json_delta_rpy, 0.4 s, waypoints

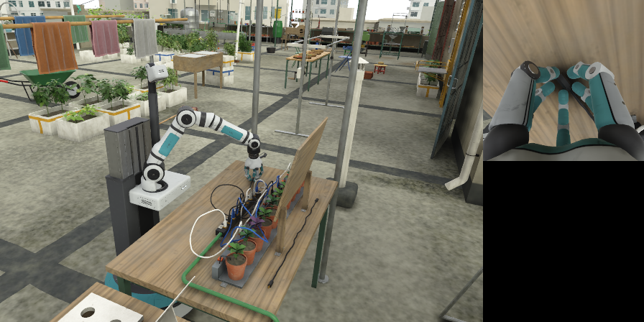R 511 369 23, -4 16 -99, 22 -96 -16, 30, tips 0 -24 146, 22 -7 146, 13 19 146, -14 18 146, -22 -7 147. Base. Camera 1235 -1434 983, -37 84 -40, 91 42 3

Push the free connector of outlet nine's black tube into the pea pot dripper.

{"arm": {"position": {"x": -0.4, "y": -0.2, "z": -8.0}, "rotation": {"roll": 0.1, "pitch": 0.0, "yaw": 0.0}, "thumb": {"thumb_x": 0.0, "thumb_y": -0.1, "thumb_z": 0.0}, "index": {"index_x": 0.3, "index_y": 0.0, "index_z": 0.1}, "middle": {"middle_x": 0.1, "middle_y": 0.3, "middle_z": 0.1}, "ring": {"ring_x": -0.4, "ring_y": 0.4, "ring_z": 0.2}, "little": {"little_x": 0.0, "little_y": -0.6, "little_z": -0.3}}, "base": {"forward": 0.2, "left": -0.1, "turn_left": 0.0}}
